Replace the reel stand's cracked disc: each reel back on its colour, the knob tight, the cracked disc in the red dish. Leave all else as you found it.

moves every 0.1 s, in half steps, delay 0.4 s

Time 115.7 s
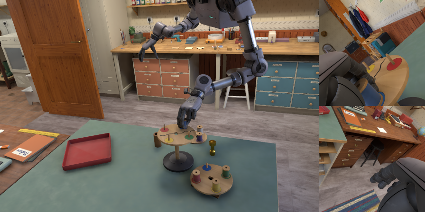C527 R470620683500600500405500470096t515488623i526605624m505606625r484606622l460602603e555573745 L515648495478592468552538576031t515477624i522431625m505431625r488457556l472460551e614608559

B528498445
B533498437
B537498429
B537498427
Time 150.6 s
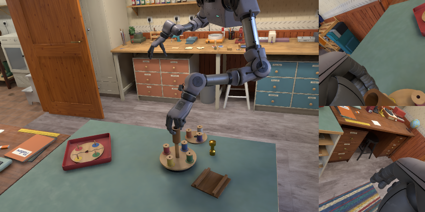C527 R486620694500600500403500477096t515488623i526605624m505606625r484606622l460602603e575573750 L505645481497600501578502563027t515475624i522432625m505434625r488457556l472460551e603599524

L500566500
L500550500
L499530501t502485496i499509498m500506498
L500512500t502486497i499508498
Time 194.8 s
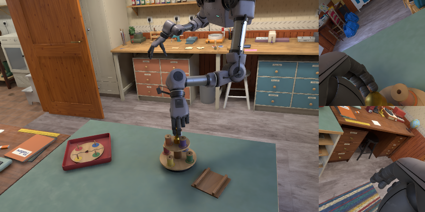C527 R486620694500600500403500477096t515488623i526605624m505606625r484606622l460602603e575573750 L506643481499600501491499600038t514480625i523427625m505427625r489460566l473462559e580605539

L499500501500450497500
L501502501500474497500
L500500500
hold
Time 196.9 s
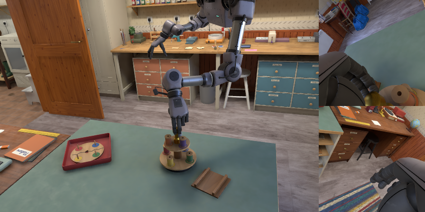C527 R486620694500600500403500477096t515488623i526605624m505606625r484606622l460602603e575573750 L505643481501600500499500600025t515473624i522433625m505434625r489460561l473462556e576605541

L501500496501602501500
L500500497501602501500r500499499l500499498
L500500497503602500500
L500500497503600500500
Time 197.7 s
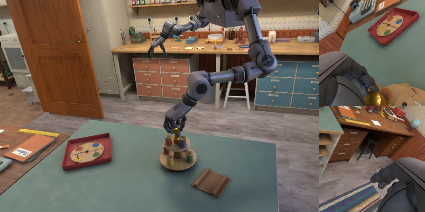C527 R486620694500600500403500477096t515488623i526605624m505606625r484606622l460602603e575573750 L505644481501600500600499503025t516473624i522433625m505434624r488458556l472461551e605590513

L499500499501604499500t499483495i499510497r500499500l500499500
L499500499501602499500
L499498499501600499500
L497498500500592497500
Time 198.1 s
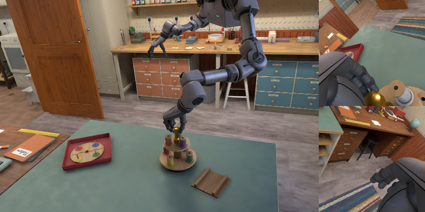C527 R486620694500600500403500477096t515488623i526605624m505606625r484606622l460602603e575573750 L506644480500600499573499432025t516472624i522432625m505433624r488458556l472461551e591585506

L499498501500562497500
L499496504500528497500
hold
L499498501t501485496i499509498
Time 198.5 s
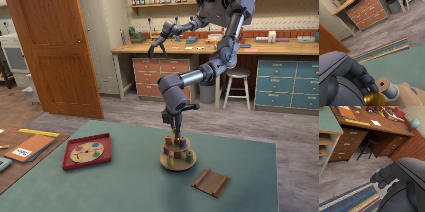C527 R486620694500600500403500477096t515488623i526605624m505606625r484606622l460602603e575573750 L505644480499600500500500400025t515471624i522432625m505432624r488457556l472460551e554577513

Lt501483495
Lt501484496m500507498
Lt500490498i500505499m500504499
Lt500496499i500502499m500502499
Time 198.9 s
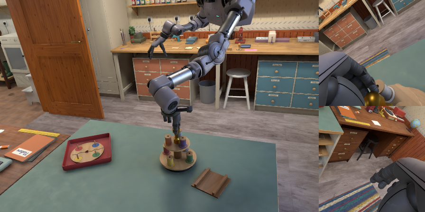C527 R486620694500600500403500477096t515488623i526605624m505606625r484606622l460602603e575573750 L506644480500600500487500401025t514473624i522433625m505433624r488457556l472460551e549574514

L499498501500498500500t500500499i500499500m500500499
L499498501500496500500t500500499m500499500
L500500500500494500500t500500499i500499500m500499500
L501500499500480500500t500499500i500499500m500498500
L501500499500460500500t500501500i500497500m500497500
L501502499500434500500t500503500i500496500m500497500
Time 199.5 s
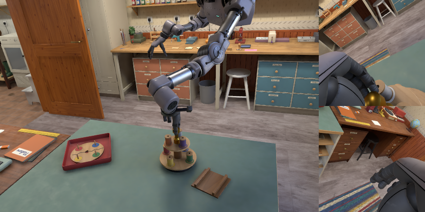C527 R486620694500600500403500477096t515488623i526605624m505606625r484606622l460602603e575573750 L505643481500600500488500401028t515475624i522432625m505432624r488457556l472460551e549574514

L501502499500410500500
L501500499501398501500t500503500i500499500m500498500r500502504l500501503
L501500501500394503500r500501505l501502505
L500500503500396503500i500500501m500499501r500501505l501502506
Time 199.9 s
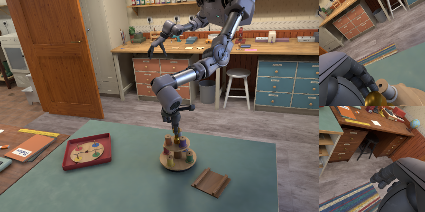C527 R486620694500600500403500477096t515488623i526605624m505606625r484606622l460602603e575573750 L505643480500600499511499401031t514476624i523430625m505430624r488457556l472460551e561580511

L500500503500398503500t501501501m500499501r500501506l500501505
L500500500500396503500i500499500l500501503
L500500500499398504500r500501504l500500502
L499500501499400504500
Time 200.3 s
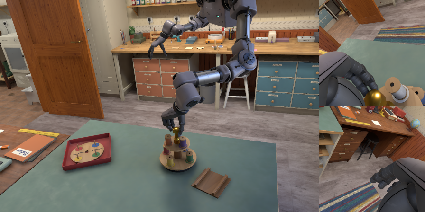C527 R486620694500600500403500477096t515488623i526605624m505606625r484606622l460602603e575573750 L506643480502600499576498435036t514479624i523428625m505428624r488459560l473461555e591585507

L499500501499400501500l500500501
L497500500497396500500
L499500499497396500500
L499500499497394500500
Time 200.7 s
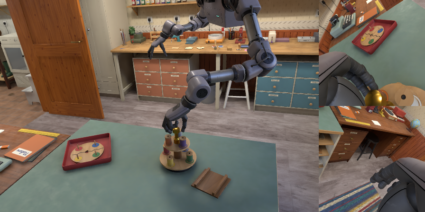C527 R486620694500600500403500477096t515488623i526605624m505606625r484606622l460602603e575573750 L506643481501600500600499506038t515480625i523427625m505427625r489460565l473462559e605590513

L499500499497394500500
L497500500496398499500
L500500500497398497500
L500500500500396497500
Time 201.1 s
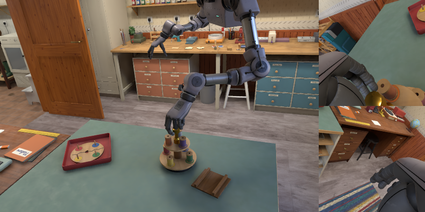C527 R486620694500600500403500477096t515488623i526605624m505606625r484606622l460602603e575573750 L506643481500600502566499575038t515480625i523427625m505427625r489460566l473462560e596602529

L499500499500396497500
L497498500497396497500
L499498501498396496500
L501498501500416497500
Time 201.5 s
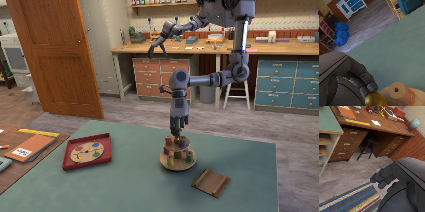C527 R486620694500600500403500477096t515488623i526605624m505606625r484606622l460602603e575573750 L505644481499600501504499600038t515480625i523427625m505427625r489460566l473462560e581606539

L501498499500442497500
L503500500500470497500
hold
L500500500
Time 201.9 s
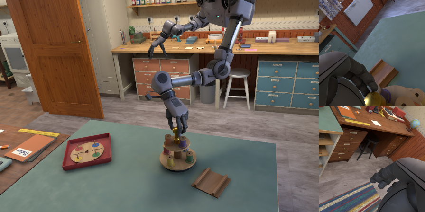C527 R486620694500600500403500477096t515488623i526605624m505606625r484606622l460602603e575573750 L505644481499600500427499569038t515480625i523427625m505427625r489460566l473462560e556597539

L500500500500500500500
hold
Lt500499500m500501500
Lt500495500i500504500m500504500
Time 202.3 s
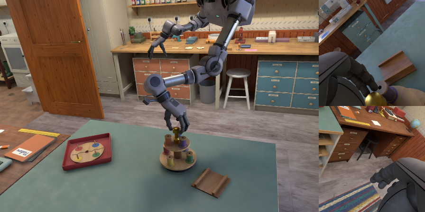C527 R486620694500600500403500477096t515488623i526605624m505606625r484606622l460602603e575573750 L506643481500600500415500553038t515480625i523427625m505427625r489460566l473462560e553595538

L500502500t500494500i500505500m500505500
Lm500505500
Lt500500499i500505500m500505500
Lt500501500i500505500m500504500
L500500500500502500500t500493498i500502499m500502499l500500499
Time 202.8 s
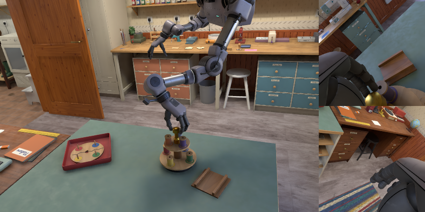C527 R486620694500600500403500477096t515488623i526605624m505606625r484606622l460602603e575573750 L505644481500600500415500553032t515476625i523429625m505430625r489460566l473462560e553595538

L499500499500532500500t501484497i500504499m500504498r500500497l500500497
L499500499500572500500t502477494i500507498m500507497
L503500500500596500500m500508497r500500497
L503500500500602500500i499509497m500510496r500500497l500500498
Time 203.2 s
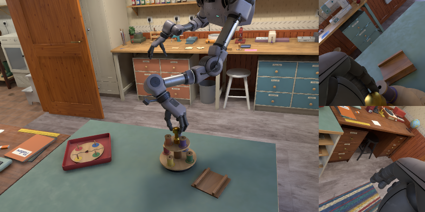C527 R486620694500600500403500477096t515488623i526605624m505606625r484606622l460602603e575573750 L506644481500600500415500553028t515477624i522433626m505434626r489460566l473462560e553595538

L501500499500604500500r500500497l500500498
L503500497500602500500t501480494l500500498
L503500497500602503500i499509498m500509497r500499497l500500498
L503500497501602501500
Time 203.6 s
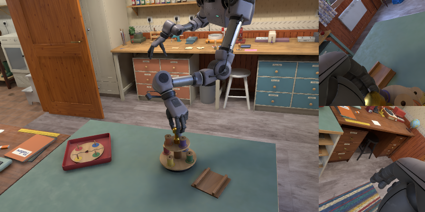C527 R486620694500600500403500477096t515488623i526605624m505606625r484606622l460602603e575573750 L505644481501600500465500594025t516473624i522433625m505434625r489460562l473462556e569603541

L503500497501604501500t500480494r500499497l500499498
L501500499501604501500
L501500499501602501500
L501500496501602501500r500499499l500499498
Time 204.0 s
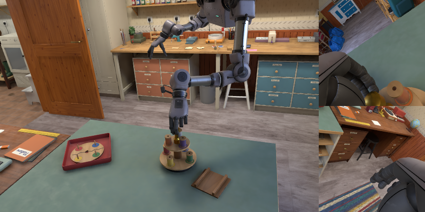C527 R486620694500600500403500477096t515488623i526605624m505606625r484606622l460602603e575573750 L505644481501600500540499592025t516473624i522433625m505434625r488459559l473462554e590605535

L501500496501602501500
L501500496501602501500
L501500496503602500500
L501500496503604500500
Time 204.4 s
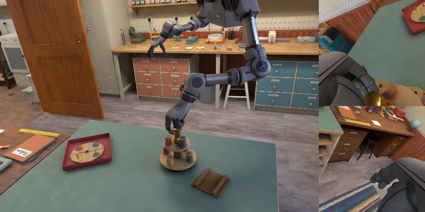C527 R486620694500600500403500477096t515488623i526605624m505606625r484606622l460602603e575573750 L505644481501600500589499546024t516473624i522433625m505434625r488459557l473461552e602598522

L500500497501602501500
L500500497501602501500
L498500496501604499500
L498500496501604499500
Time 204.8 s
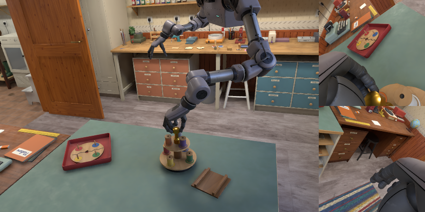C527 R486620694500600500403500477096t515488623i526605624m505606625r484606622l460602603e575573750 L506644481501600499592499461024t516473624i522433625m505434625r488458556l472461551e597585507

L499500499501600499500
L499500499500596497500t499482495i499511497r500499499l500499500
L499498501500574497500
L500498503500534497500
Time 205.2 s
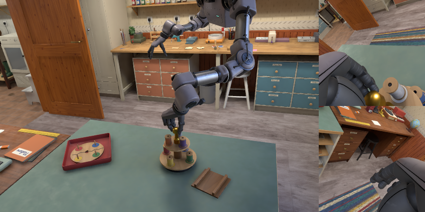C527 R486620694500600500403500477096t515488623i526605624m505606625r484606622l460602603e575573750 L506644480499600499538500408024t516472624i522432625m505433625r488458556l472461551e571583509

L500498503500510497500
L499498501
hold
hold
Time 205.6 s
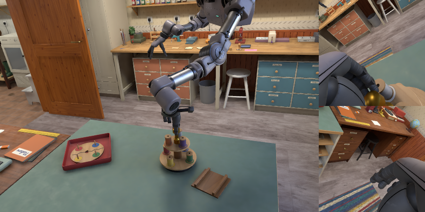C527 R486620694500600500403500477096t515488623i526605624m505606625r484606622l460602603e575573750 L505644480499600500489500401024t515472624i522432625m505433625r488457555l472460551e550575514

L499498501500498500500t501490498i500505499m500505498
Lt500499500i500500501m500501500
L499498501500496500500t500501500i500499500m500499500
L499500499500492500500m500499500
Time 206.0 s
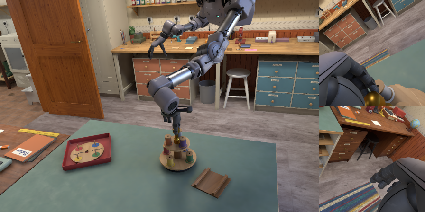C527 R486620694500600500403500477096t515488623i526605624m505606625r484606622l460602603e575573750 L506644480500600500487500401025t514473624i522433625m505433625r488457555l472460551e548573514

L499500499500476500500t500500499i500499499m500499499
L500500500500454500500t500500499i500499500m500499500
L503502497500426500500t500505500i500495500m500495500r500500501
L503502497499406501500t500506500i501494500r500502505l500501504
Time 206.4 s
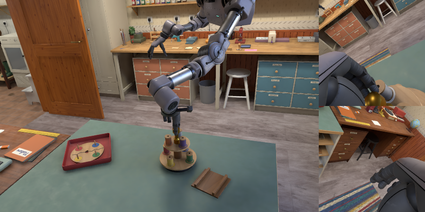C527 R486620694500600500403500477096t515488623i526605624m505606625r484606622l460602603e575573750 L505644481500600500490500400028t515475625i522432626m505432626r488457555l472460551e549574514

L503500500499394501500t500504500r500501505l501503505
L503500503501392501500i500499500r500501505l501502506
L500500503503392503500i500501500r500501505l500501504
L499500501500394503500i500502500r500501505l500500503
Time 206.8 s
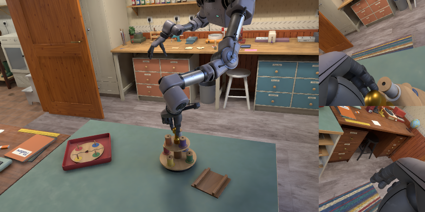C527 R486620694500600500403500477096t515488623i526605624m505606625r484606622l460602603e575573750 L505644480501600499532499405034t514477624i523428625m505429625r488457556l472460551e562581511

L499500501499396504500r500501504l500500502
L499500501499400504500
L499500501499396501500l500500501
L499500501499394501500
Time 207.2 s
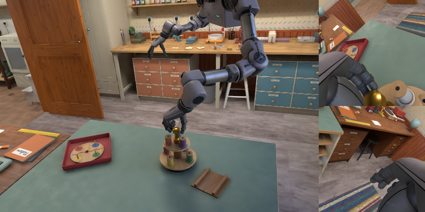C527 R486620694500600500403500477096t515488623i526605624m505606625r484606622l460602603e575573750 L506644480502600500591498458039t514480624i523426625m505427625r489459563l473462557e592585507

L500500500496392502500
L499500499497394500500
L499500499497394500500
L499500499497396497500
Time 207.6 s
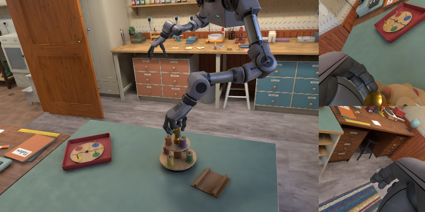C527 R486620694500600500403500477096t515488623i526605624m505606625r484606622l460602603e575573750 L506644481501600501594498533038t514480624i523427625m505427625r489460566l473462559e605591514

L500500500497396497500
L499500501497396497500
L499500501499418499500
L500500500499448499500
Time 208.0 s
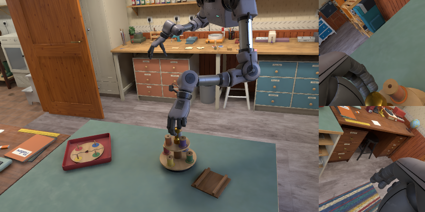C527 R486620694500600500403500477096t515488623i526605624m505606625r484606622l460602603e575573750 L505644481499600501543499590038t514480624i523427625m505427625r489460566l473462559e594603532

L503500500498474496500
hold
hold
L500500500500500500500
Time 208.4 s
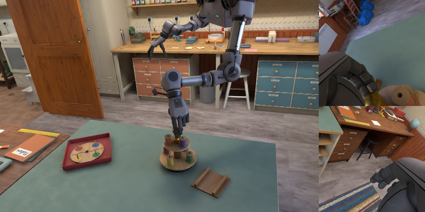C527 R486620694500600500403500477096t515488623i526605624m505606625r484606622l460602603e575573750 L505644481499600500474500597038t514480624i523427625m505427625r489460566l473462559e573604541

hold
Lt501499500i500501500m500501500
Lt501496500i500504500m500505500
Lt500492500i499508500m500508500
Lt500490500i499510500m500507500
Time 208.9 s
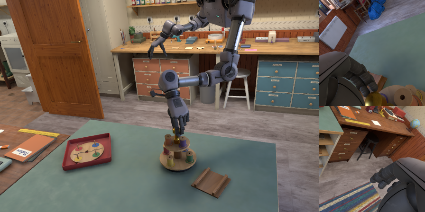C527 R486620694500600500403500477096t515488623i526605624m505606625r484606622l460602603e575573750 L505644481500600500471500596038t514480624i523427625m505427625r489460566l473462559e571604541

Lt500495500i500505500m500505500
Lt501495499i500503499m500503499
L500502500500502500500t502477492i499511496m500511495r500500498l500500498
Lt504461483i498520493m500518491r500500497
L500500500500504500500t506456478i498523491m500521489l500500497
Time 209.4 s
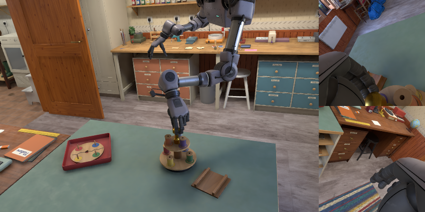C527 R486620694500600500403500477096t515488623i526605624m505606625r484606622l460602603e575573750 L505644481500600500471500596027t515475624i522433626m505433626r489460566l473462559e571604541

L501500499500536500500t506456478i498524491m500522490r500500497
L501500499500572500500r500500497l500500498
L501500499500590500500l500500498
L500500497500594500500t506458479m500521490r500500497l500500498
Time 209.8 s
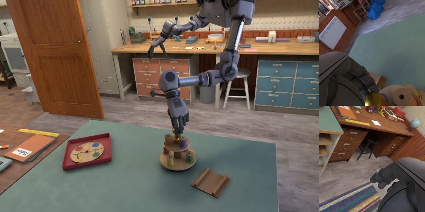C527 R486620694500600500403500477096t515488623i526605624m505606625r484606622l460602603e575573750 L505644481500600500472500596023t514473624i522434625m505435625r489460563l473462557e572604541

L501500499500594500500t506460481i498522492m500520491l500500498
L501500499501592501500t506462483i498521493m500518492r500499497l500499498
L501500499501580501500t505464484i498520493l500499498
L501500499500562500500t505466486i498519494m500517493r500499498l500499498
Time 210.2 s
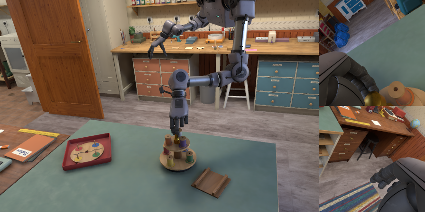C527 R486620694500600500403500477096t515488623i526605624m505606625r484606622l460602603e575573750 L505644481500600500523500597023t514473624i522434625m505435625r489460560l473462555e584606539

L499500499500552500500t504467487m500516493r500499499
L500500497501550501500t504468487i499518494r500499499l500499499
L501500499501552501500t503469488m500515494r500499499
L500500500500550500500i499517494l500499499
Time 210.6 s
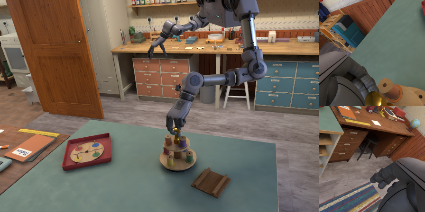C527 R486620694500600500403500477096t515488623i526605624m505606625r484606622l460602603e575573750 L505644481500600499579500561023t515473624i522434625m505435625r488459557l473461552e602599524

L500500500500550500500i499518494
L500500500501552499500
L500500500501550499500t502468487m500515493
L500500500501552501500
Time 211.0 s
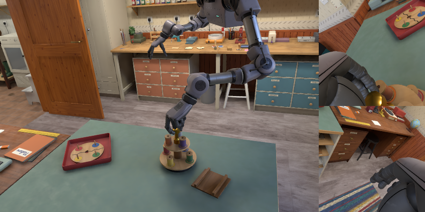C527 R486620694500600500403500477096t515488623i526605624m505606625r484606622l460602603e575573750 L505644481500600499596500527023t516473624i522434625m505435625r488457556l472460551e605592516

L500500500501550501500
L500500500501550499500t502467486i498519493m500516493
L500500500501552499500
L501500501500552500500
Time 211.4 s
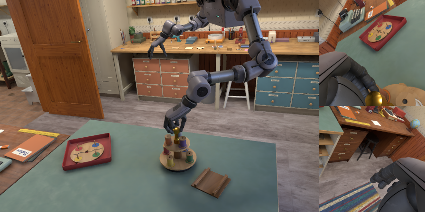C527 R486620694500600500403500477096t515488623i526605624m505606625r484606622l460602603e575573750 L505644481500600500600500494023t516473624i522434625m505436625r488457556l472460551e604588510

L501500501500540500500t500466486
L501500501500526500500
L501500501500498500500
Lt497466486i498520493
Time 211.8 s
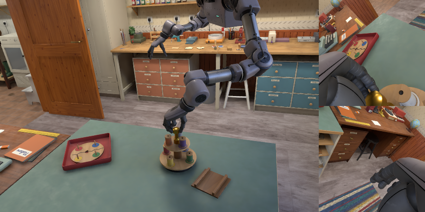C527 R486620694500600500403500477096t515488623i526605624m505606625r484606622l460602603e575573750 L505644480500600500588500453023t518473624i522433625m505436625r488457556l472460551e595585506

hold
hold
L500500500500502500500
hold
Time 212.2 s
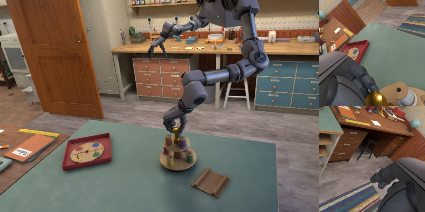C527 R486620694500600500403500477096t515488623i526605624m505606625r484606622l460602603e575573750 L505644480500600500586501448023t518473624i522433625m505436625r488457556l472460551e593585506

L500500500500506500500
L500500500500512500500
L500500500500518500500t497466486
L500500500500518500500
L500500500500518500500
